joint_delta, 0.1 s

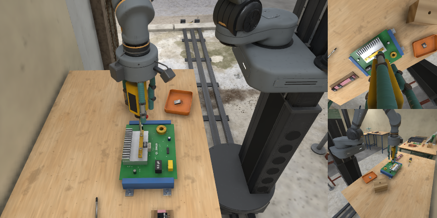R joints -25 -7 24 119 -12 43 11, 476 228 174, 1 -1 -100, 16 -99 1, 51. Torso joints 809. Base. Camera 418 735 657, -1 -73 -69, -100 2 0

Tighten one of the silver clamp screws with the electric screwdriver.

R499502512495495502507491
